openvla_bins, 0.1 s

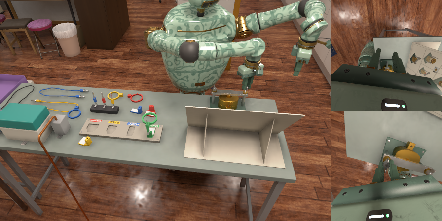R 399 -118 1169, 4 74 67, -93 27 -24, 16. L 588 -178 1066, 5 74 68, -40 63 -66, 33. Base. Camera 855, -4 -74 -67

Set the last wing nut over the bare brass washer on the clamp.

128 129 130 128 128 128 1 128 128 128 128 128 128 77 128 128 128
